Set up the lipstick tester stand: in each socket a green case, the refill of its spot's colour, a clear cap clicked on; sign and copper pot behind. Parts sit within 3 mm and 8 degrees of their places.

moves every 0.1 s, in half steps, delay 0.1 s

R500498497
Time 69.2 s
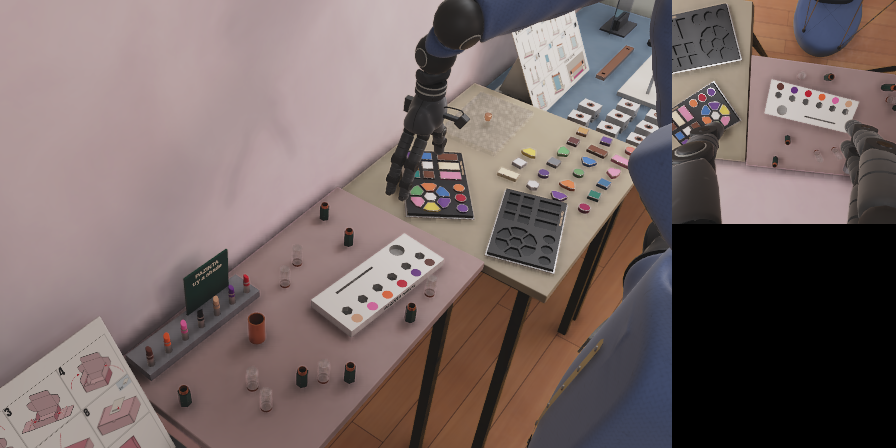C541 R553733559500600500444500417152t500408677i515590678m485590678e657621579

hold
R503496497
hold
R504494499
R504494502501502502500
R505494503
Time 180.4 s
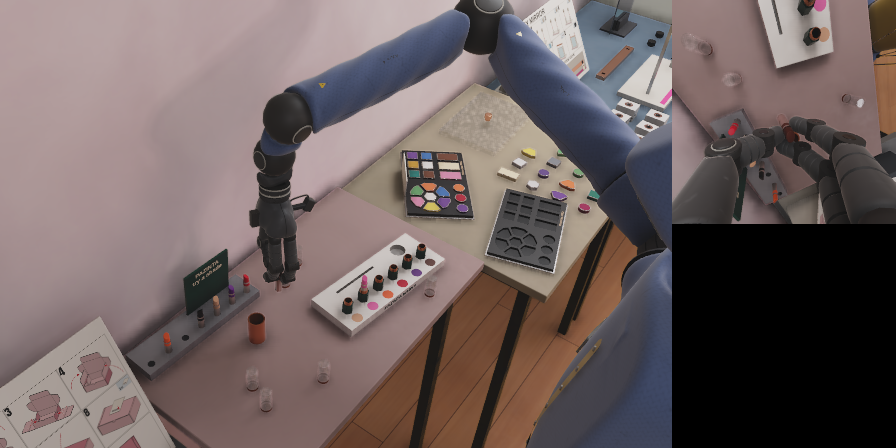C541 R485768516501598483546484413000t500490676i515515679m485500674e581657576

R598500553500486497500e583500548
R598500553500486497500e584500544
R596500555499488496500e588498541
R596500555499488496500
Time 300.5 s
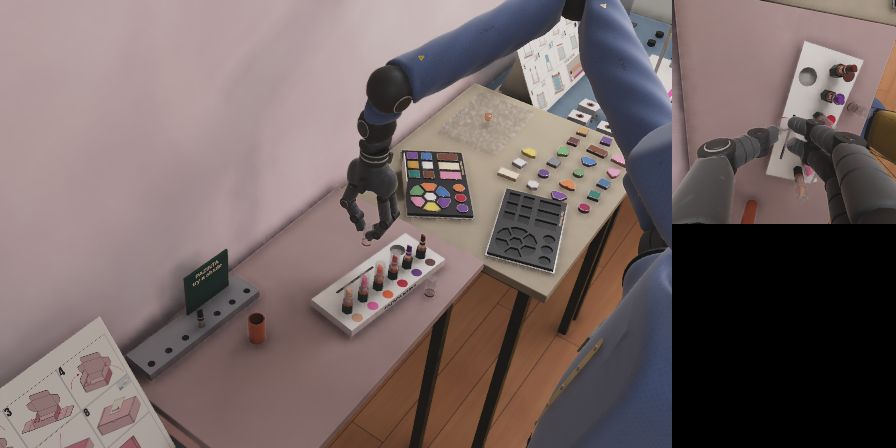C541 R531770553501600497586498449008t500484676i515514677m485515678e624647591

R590468489500480497500e584492510
R580476489500484497500e575496507
R558492490499488498500e552504506
R535506494e526512506
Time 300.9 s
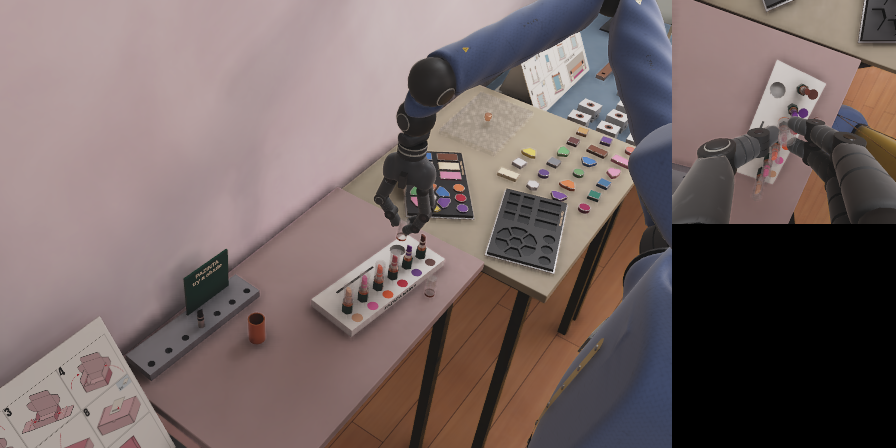C541 R550764551501600498592498462008t500484676i515514678m485515678e645645593

R516512497500496497500
R506512498500498497500
hold
hold
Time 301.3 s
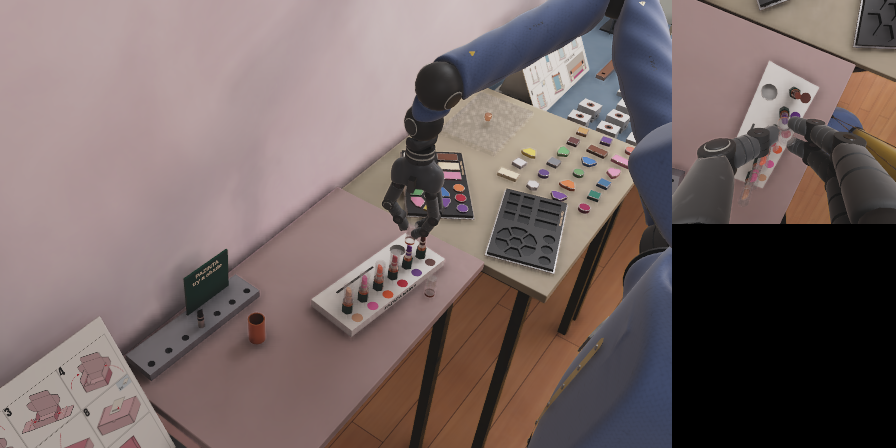C541 R552767551502600497593497463008t500484676i515514678m485515678e645646593

R500496497
hold
hold
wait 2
R500510497499500498500
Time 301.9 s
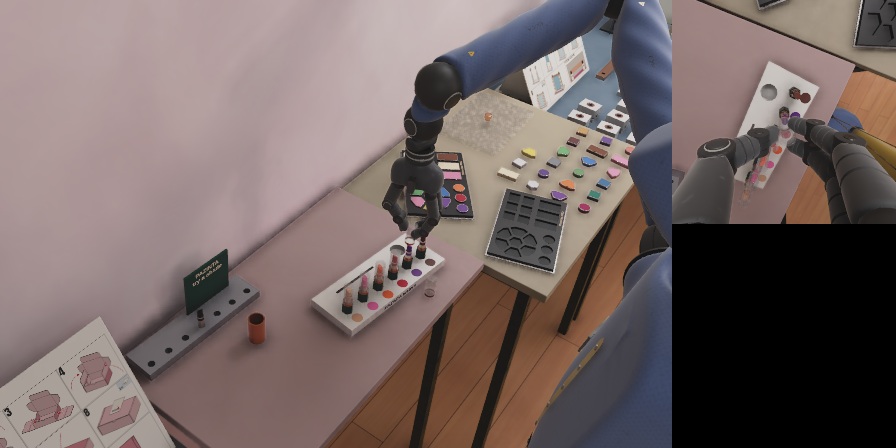C541 R552767552502600497593497463008t500484676i515514678m485515678e645646593

R500522497498500494500
R500532497
R500536497
R500532497
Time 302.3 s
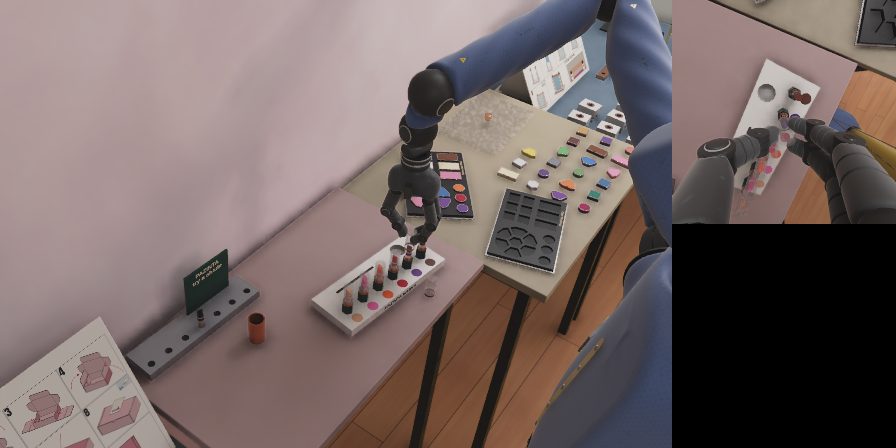C541 R552774552505600496593494463008t500484676i515514678m485515678e641649594

R502524496
R502514496
R502508499501502502500
R502504499500516500500e508506503
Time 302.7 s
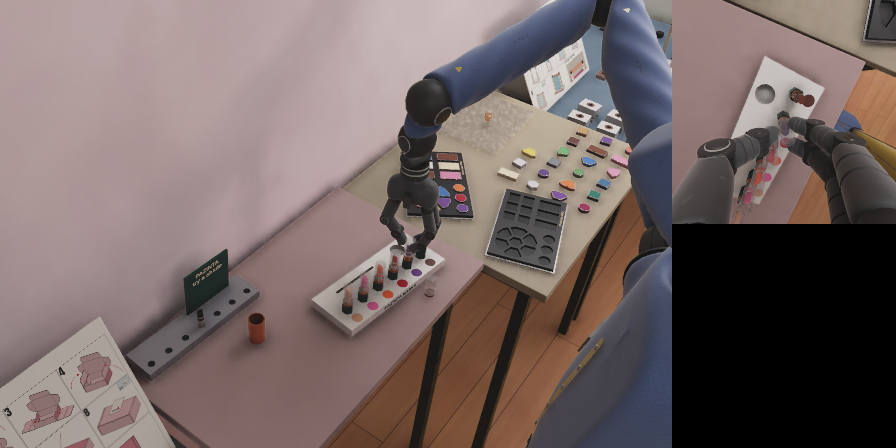C541 R552778552505600496593494463008t500484676i515514677m485515678e640652595

R502500499500532500500
R500500497500540500500
R500500497500540500500
R502500499500540500500
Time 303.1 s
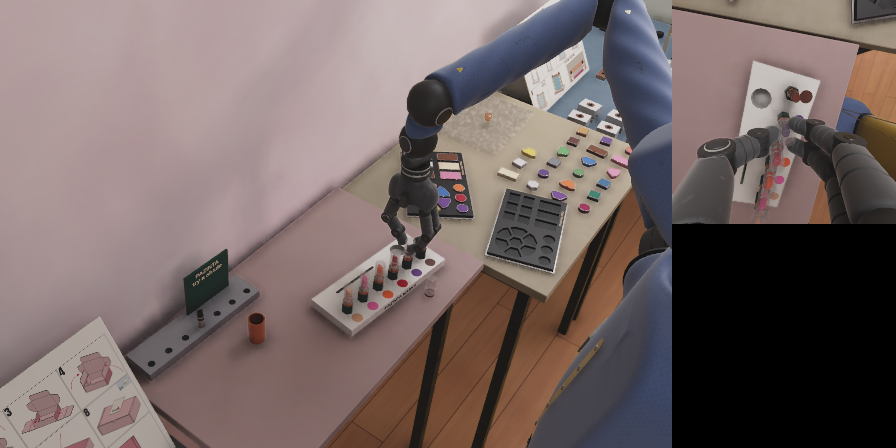C541 R552778552504600495580494440008t500484676i515514678m485515678e642653596

R502498499500542500500e515510505
R500498497501542502500
R500500497501538502500
R500500497500522500500
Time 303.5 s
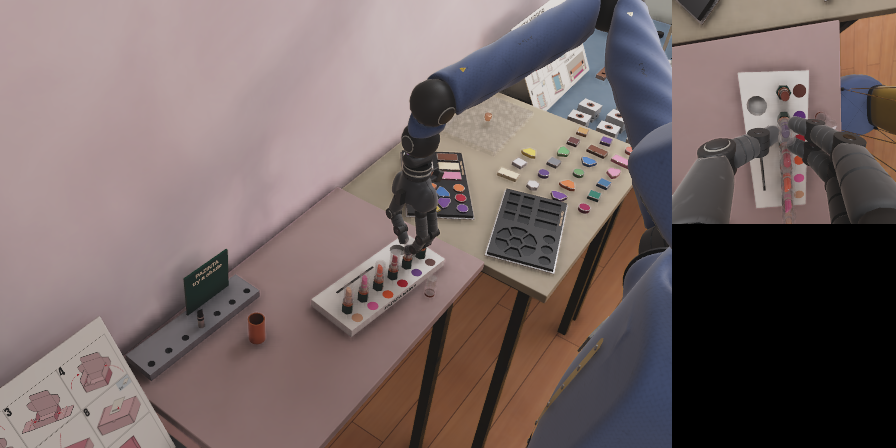C541 R552779552502600495562495422008t500484676i515514678m485515678e643654597

R502498499500508500500
R500496497t500520491i500482492m500481492
Rt500515494i500486495m500485494
hold
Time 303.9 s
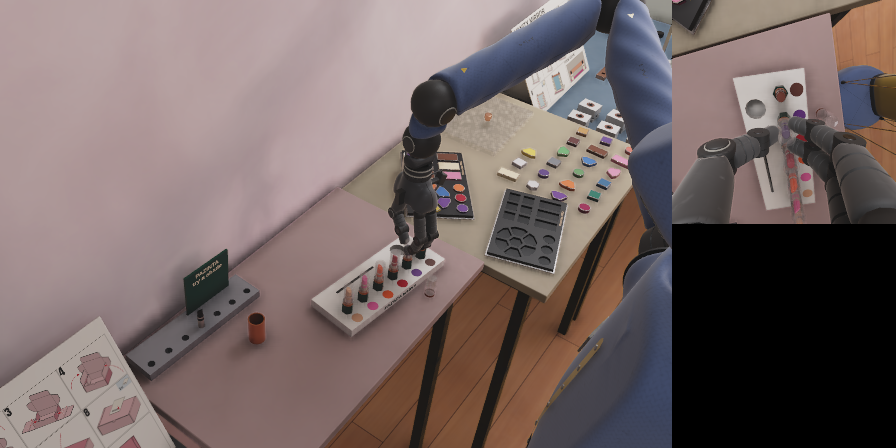C541 R552779552501600494556495417009t500483676i515514678m485515678e644655597

hold
R500500497t500516493i500487494
R500504497
R500506497
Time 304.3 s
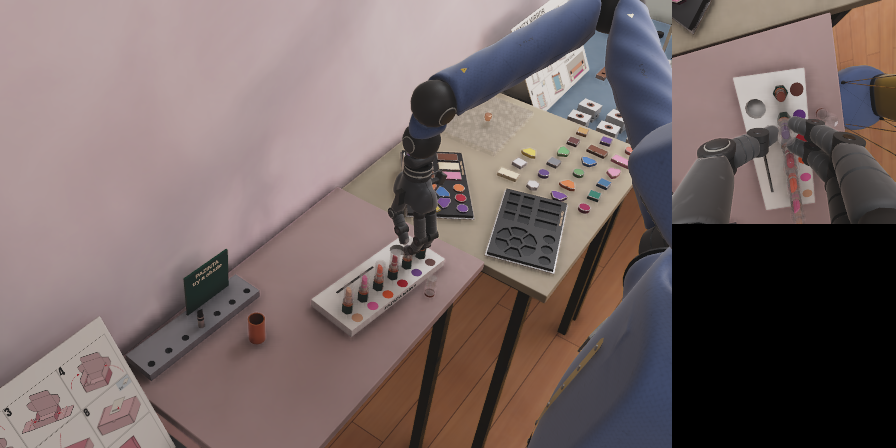C541 R552779552501600494556495418009t500483676i515514677m485515678e644656597

R500508497t500518492i500486494
R500510497t500520491i500484493m500483493
R502514499t500522489i500482492m500481491
R503518497t500523489i500481492m500480491
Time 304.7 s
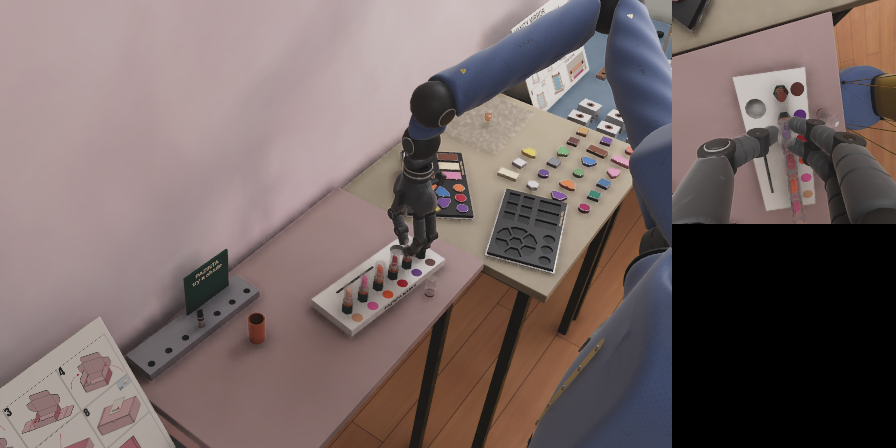C541 R552780552501600495556495418008t500484676i515514677m485514677e644656597

R503520497t500524488i500482492m500481492
R502522496i500482493e497510503
R502524496e498510504
R500496497e505508503
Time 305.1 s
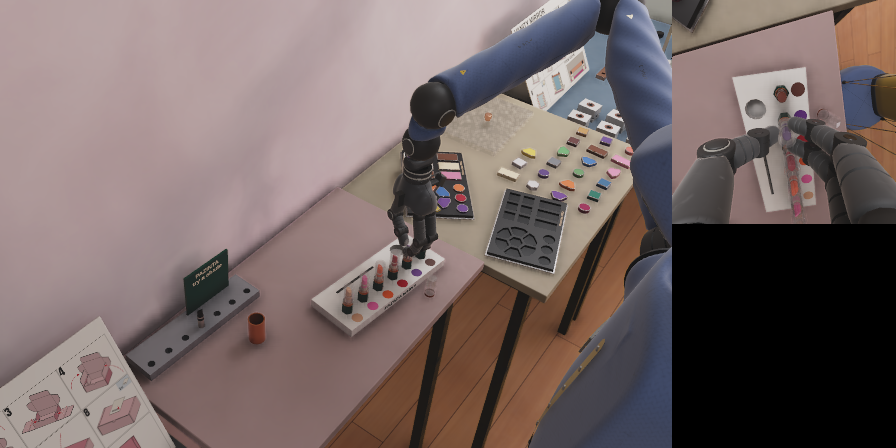C541 R552781552501600495557495418008t500484675i515514677m485514677e644656597

Re507510505
R500502497
hold
hold
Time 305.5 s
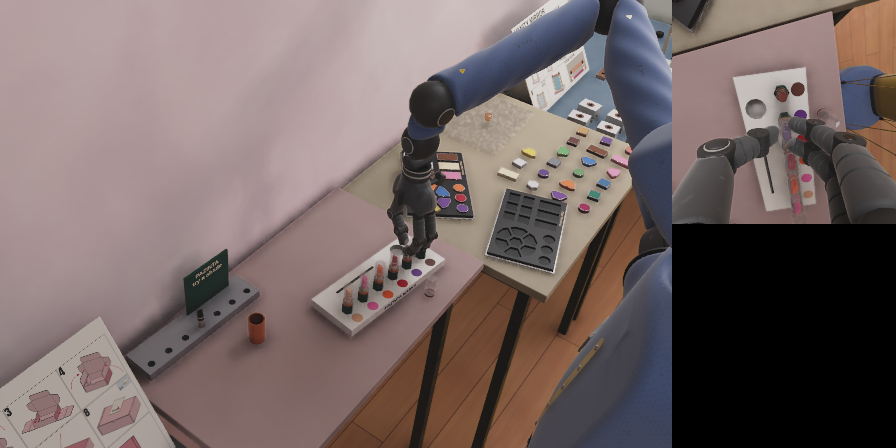C541 R552780552501600494556494418008t500484675i515514677m485515677e644657597

hold
R500496497
hold
R500498497
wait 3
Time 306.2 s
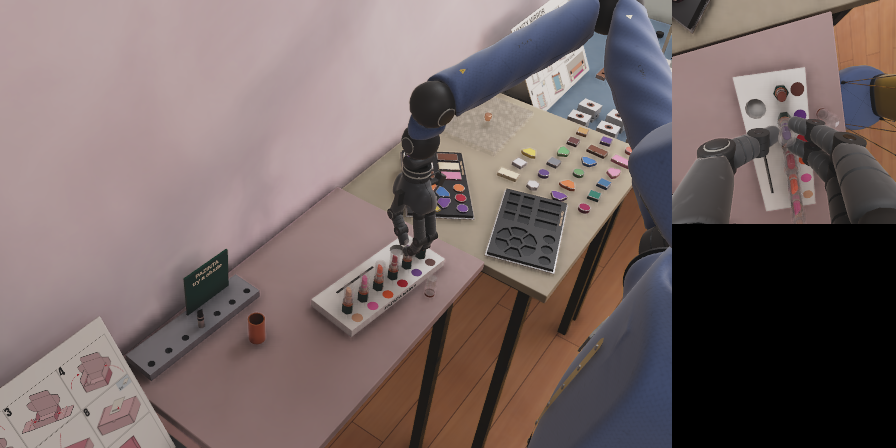C541 R552780552501600494556495418008t500484675i515514677m485515677e644656597

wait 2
Rt500517493i500487495m500486495
Rt500505498i500496499m500496499
Rt500499500i500501500m500501500
Rt500498500i500502500m500502500
R500498497t500497500i500503500m500503500
